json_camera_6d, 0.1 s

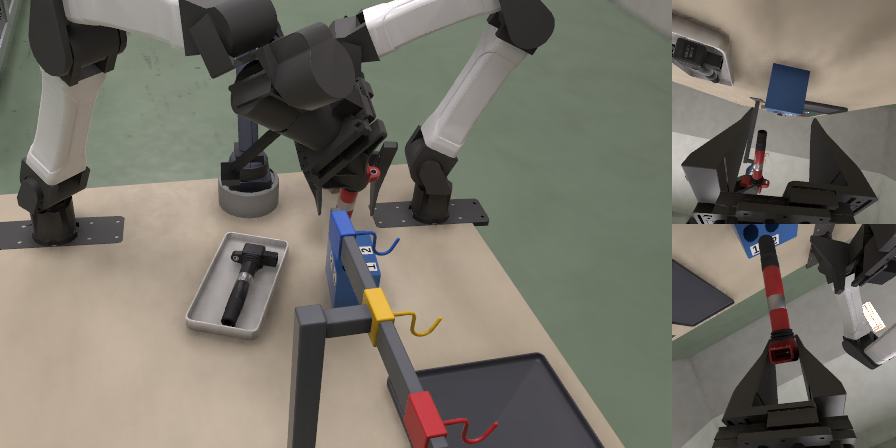R 21 -58 830, 70 26 67, -22 -81 55, 30. L 14 -24 1047, 3 95 -31, 99 1 13, 75. Camera 685, 7 -80 -59
{"right": {"position": [0.021, -0.058, 0.830], "rotation": [-0.682, 0.528, 0.506, -0.220, -0.808, 0.546], "gripper": 0.030}, "left": {"position": [0.014, -0.024, 1.047], "rotation": [-0.133, 0.308, 0.942, 0.991, 0.013, 0.135], "gripper": 0.075}}

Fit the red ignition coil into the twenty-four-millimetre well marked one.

{"right": {"position": [0.022, -0.064, 0.837], "rotation": [-0.662, 0.627, 0.410, -0.345, -0.741, 0.576], "gripper": 0.020}, "left": {"position": [0.013, -0.017, 1.048], "rotation": [-0.130, 0.309, 0.942, 0.991, 0.006, 0.135], "gripper": 0.075}}
